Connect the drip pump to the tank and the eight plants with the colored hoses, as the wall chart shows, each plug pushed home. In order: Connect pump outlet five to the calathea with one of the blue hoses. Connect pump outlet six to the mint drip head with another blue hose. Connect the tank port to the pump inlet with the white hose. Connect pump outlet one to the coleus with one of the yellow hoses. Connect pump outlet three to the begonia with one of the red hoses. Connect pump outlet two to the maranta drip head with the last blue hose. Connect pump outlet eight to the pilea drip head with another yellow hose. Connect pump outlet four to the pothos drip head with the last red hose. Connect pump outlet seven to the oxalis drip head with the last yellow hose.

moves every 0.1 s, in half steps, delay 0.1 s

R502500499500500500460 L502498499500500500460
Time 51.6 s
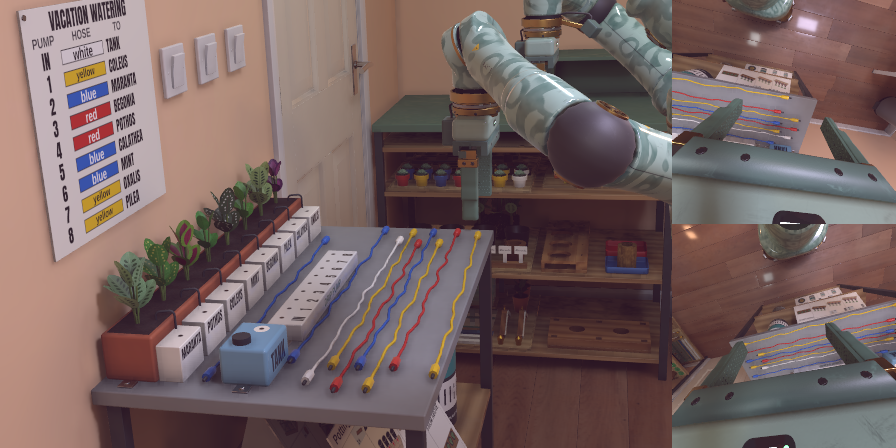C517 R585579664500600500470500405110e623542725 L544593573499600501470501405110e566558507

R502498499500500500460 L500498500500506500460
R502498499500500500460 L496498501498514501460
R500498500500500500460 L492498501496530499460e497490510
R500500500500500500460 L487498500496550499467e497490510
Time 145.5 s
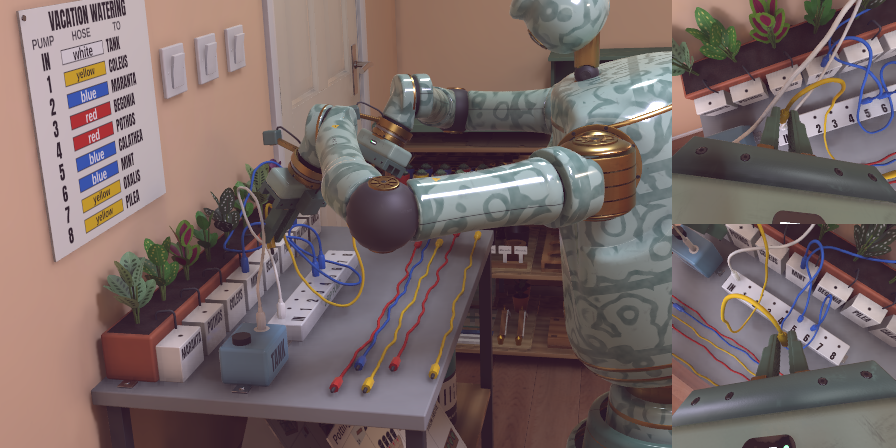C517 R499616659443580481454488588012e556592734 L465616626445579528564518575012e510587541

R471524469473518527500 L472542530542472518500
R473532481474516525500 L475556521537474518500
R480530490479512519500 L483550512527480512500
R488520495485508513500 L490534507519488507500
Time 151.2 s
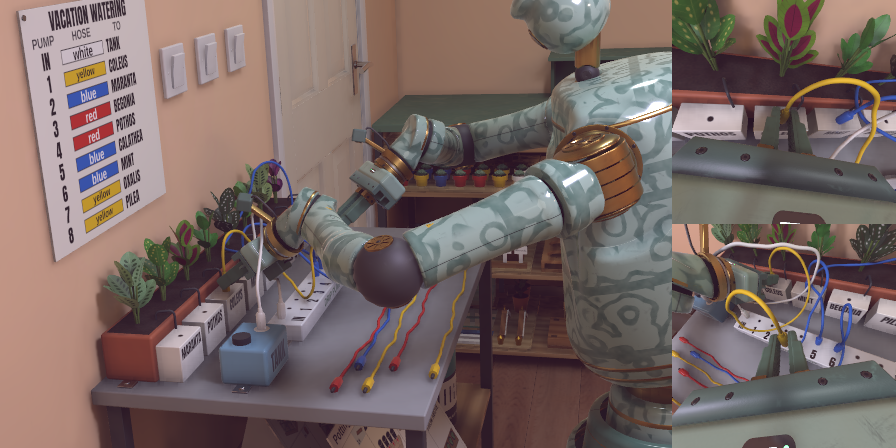C517 R492623654426562475468500595012e559608733 L445638634428559536545500589012e512606548

hold
hold
L498500501
L498498501
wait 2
L500498500
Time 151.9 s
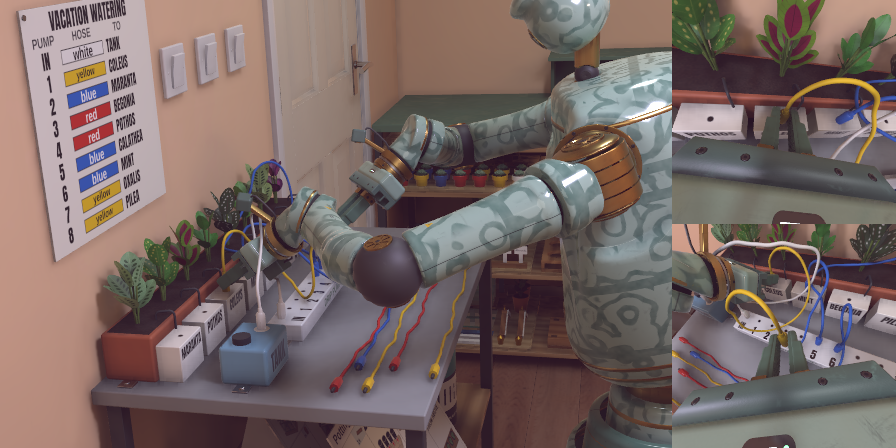C517 R492623654426562475468500595012e559608733 L445638634428560536545500589012e512606548

hold
L500498500500500500500
hold
L500500500500500500510
L500500500501500502507
hold
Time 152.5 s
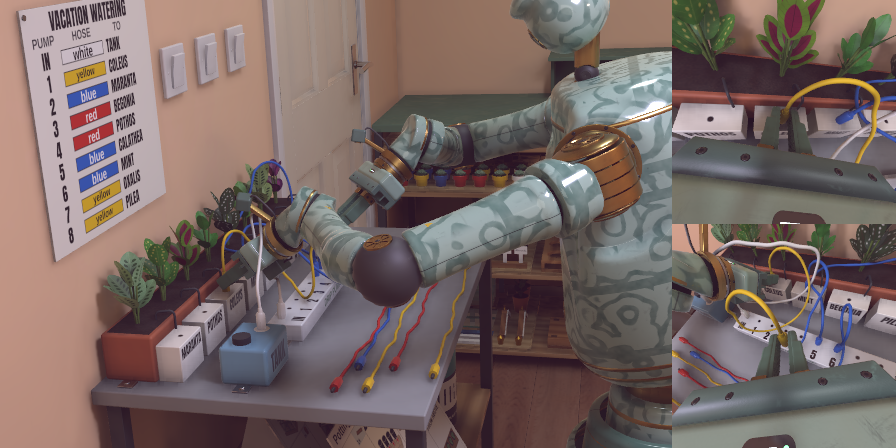C517 R492623654426562475468500595012e559608733 L445638634428560536545500589022e512606548

L502498499500500500500
L506494498
L511484494501500502500
L521470487
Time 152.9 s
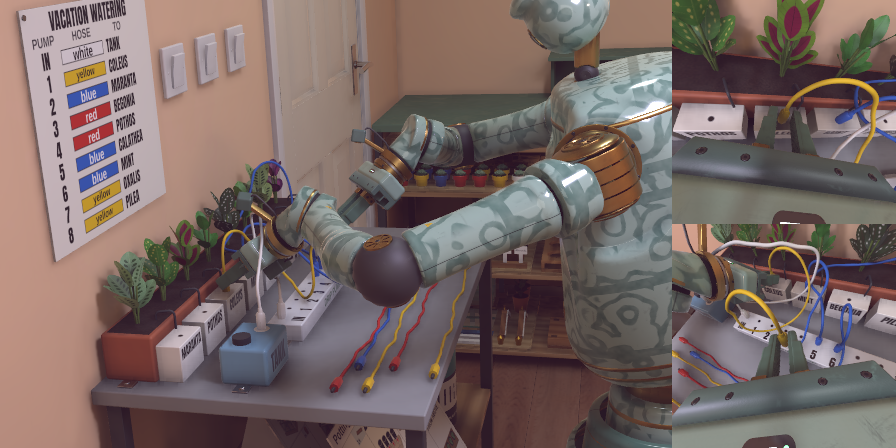C517 R492623654426562475468500595012e559608733 L446637634428560536545500589019e512606547

L539448479
R501500496 L551432469
R500500485 L553428456
R497502470 L541436439
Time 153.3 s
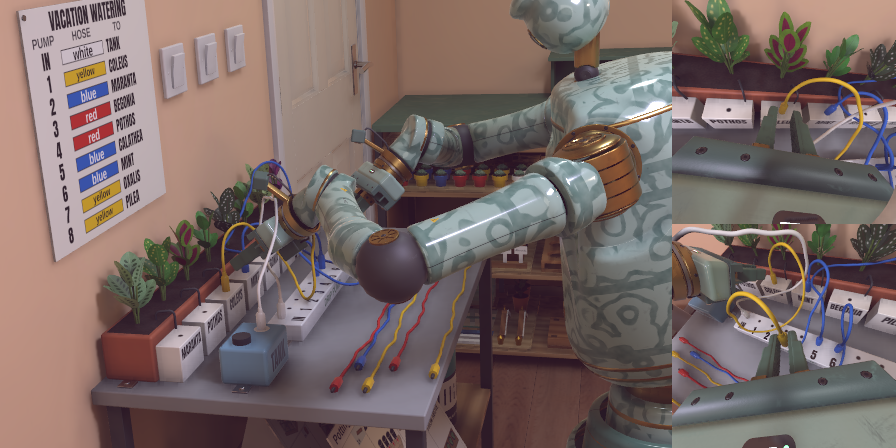C517 R492623652426562475468500595012e558608732 L455624627427559536545501589019e513600538

R492504448 L518452419
R488510430 L498466400
R485516419 L483478388
R484524423 L477484390
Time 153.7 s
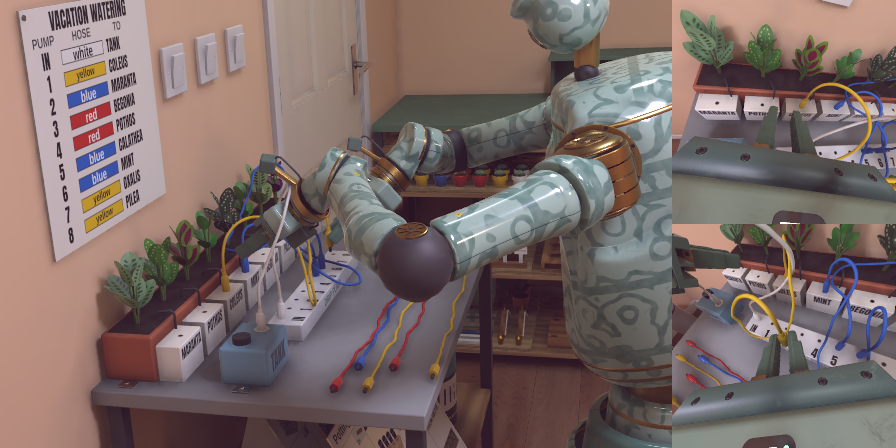C517 R490625641426562475468500595012e553609724 L457617611427559536545501589019e519596526

R485536440499500503500 L478490404
R485544461 L482490424
R490540480 L488494449
R496530493 L493496471
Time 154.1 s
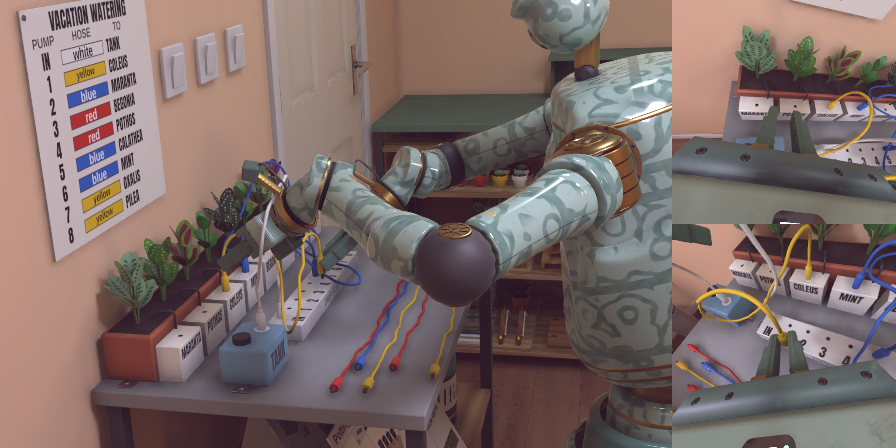C517 R486634630425562475468499595012e549614712 L452615591428559536545501589019e531592511

R497514499 L498498488
hold
hold
hold
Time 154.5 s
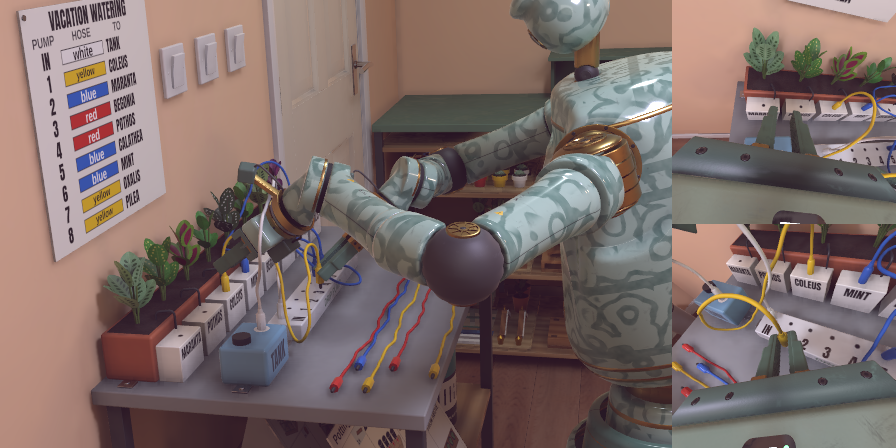C517 R485635630425561475468500595012e549615711 L452615590428559536545501589019e531592511

hold
hold
hold
hold
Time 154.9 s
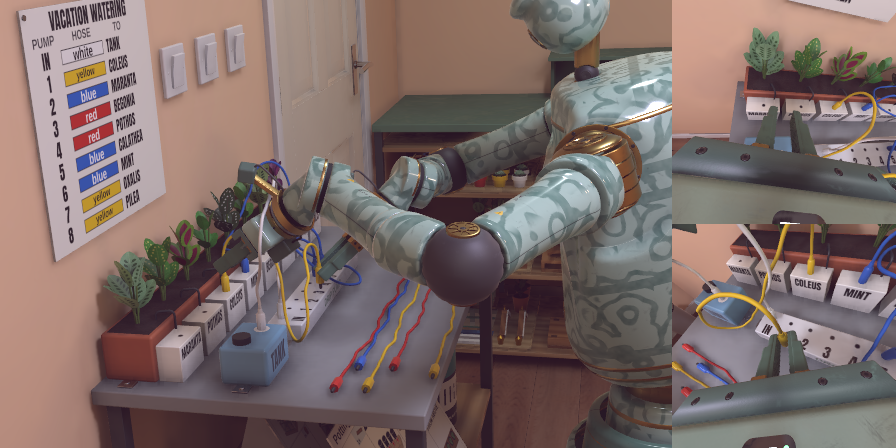C517 R485635630425561475468500595012e549615711 L452615590428559536545501589019e531592511

R491502499
R479506498
R463512495
R452516494
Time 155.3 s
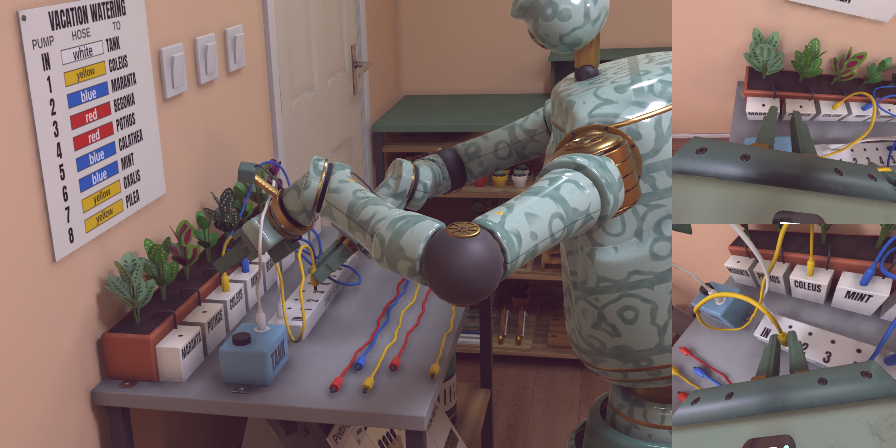C517 R482637629425562475468500595012e549615711 L452615590428559536545501589019e531592511

R452518494
R461516496
R476512497
R489508499
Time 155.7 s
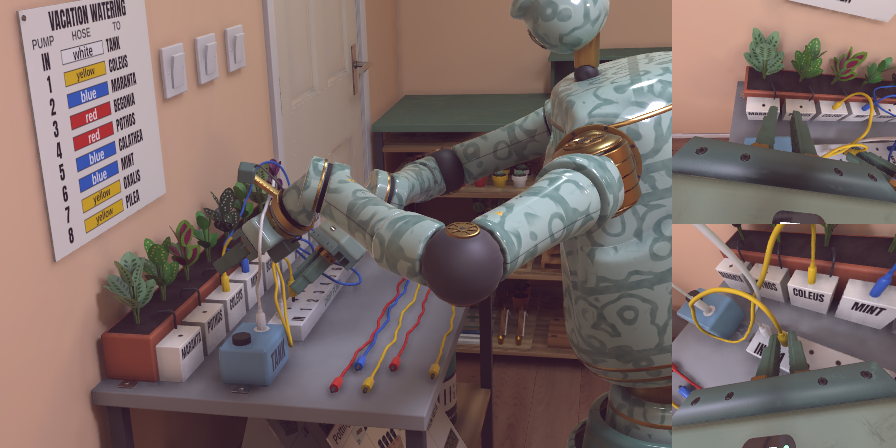C517 R473641628425562475468500595012e547614706 L452615590428559536545501589019e531592511

hold
hold
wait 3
R500500500
R500502500
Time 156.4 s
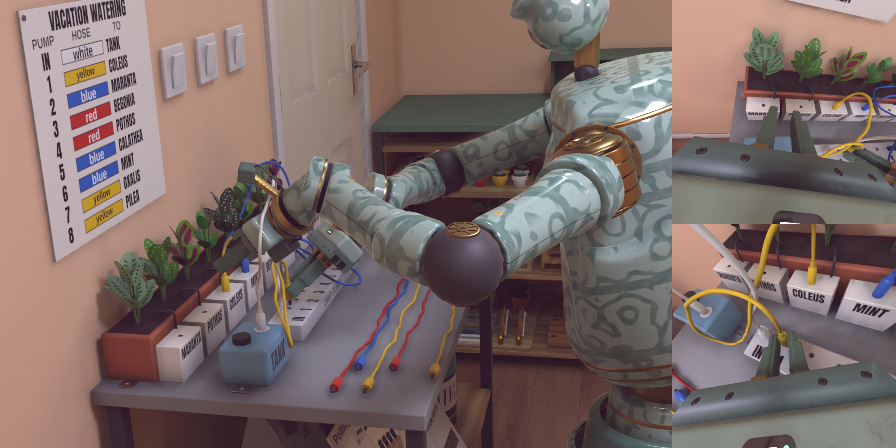C517 R472641628425561475468500595012e547614706 L452615590428559536545501589019e531592511

R500504500
R499508498
R499510498
R500510500
